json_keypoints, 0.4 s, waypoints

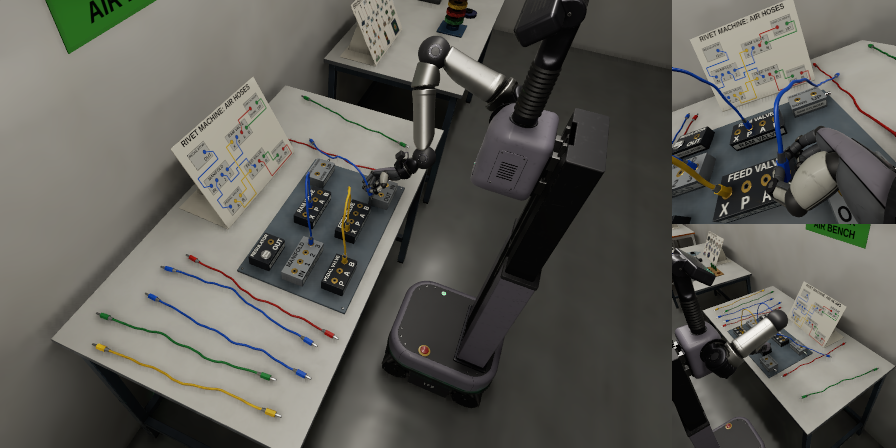R 401 98 105, 24 84 -49, 83 -44 -35, 1, tips 16 30 89, 15 48 91, 6 38 52, -9 37 47. Base. Camera 117 1070 1118, 24 -61 -76, -91 -41 4
{"arm": {"points": [372.1, -3.0, 163.9, 392.0, 102.4, 109.0, 409.4, 93.1, 101.6], "thumb": [15.8, 29.5, 89.2], "index": [15.4, 48.2, 91.5], "middle": [5.6, 38.4, 52.1], "ring": [-9.1, 36.8, 46.8]}, "base": [0.0, 0.0, 0.000]}

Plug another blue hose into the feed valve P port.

{"arm": {"points": [357.2, 49.9, 164.3, 398.2, 142.9, 99.7, 415.5, 132.8, 99.4], "thumb": [16.8, 48.5, 77.2], "index": [20.4, 26.2, 73.5], "middle": [5.6, 38.6, 52.1], "ring": [-9.1, 36.8, 46.9]}, "base": [0.1, 0.1, 0.000]}
